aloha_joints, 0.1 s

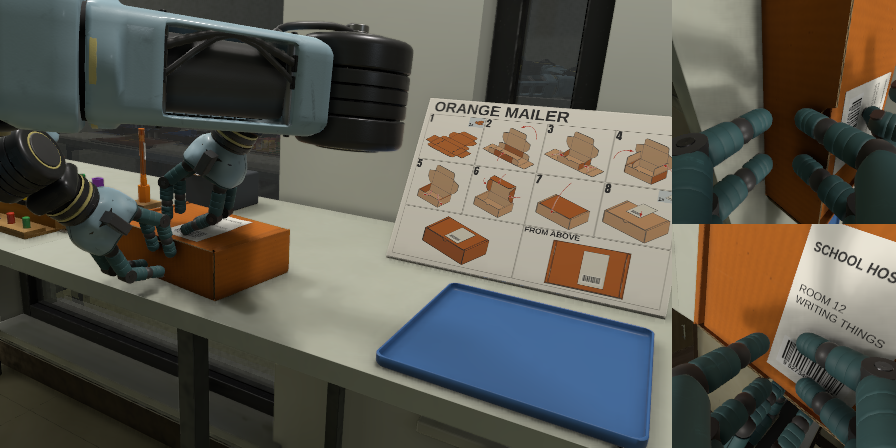R joints 85 36 -90 97 -69 67 -55, 444 -16 950, -17 50 -85, 30 -80 -53, 17, tips 19 -17 131, 19 16 131, -19 16 131, -19 -17 131. L joints 105 -3 -122 126 -134 88 138, 379 -25 906, 75 -3 -67, 67 -1 75, 14, tips 19 15 131, 19 -16 131, -19 -16 131, -19 14 131. Torso joints 684. Base. Camera -94 -625 1174, 81 52 -27, 55 -83 5
[1.837, -0.045, -2.121, 2.197, -2.347, 1.534, 2.409, 0.13, 0.019, 0.015, 0.131, 0.019, -0.016, 0.131, -0.019, -0.016, 0.131, -0.019, 0.014, 0.131, 1.487, 0.633, -1.570, 1.691, -1.209, 1.172, -0.961, 0.15, 0.019, -0.017, 0.131, 0.019, 0.016, 0.131, -0.019, 0.016, 0.131, -0.019, -0.017, 0.131, 0.684, 0.000, 0.000, 0.000]

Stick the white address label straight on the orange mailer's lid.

[1.904, 0.028, -2.053, 2.296, -2.286, 1.565, 2.386, 0.51, 0.019, 0.042, 0.130, 0.019, -0.034, 0.131, -0.019, -0.034, 0.131, -0.019, 0.045, 0.130, 1.475, 0.625, -1.573, 1.677, -1.200, 1.176, -0.971, 0.62, 0.019, -0.034, 0.131, 0.019, 0.054, 0.130, -0.019, 0.046, 0.130, -0.019, -0.035, 0.131, 0.683, 0.000, 0.000, 0.000]
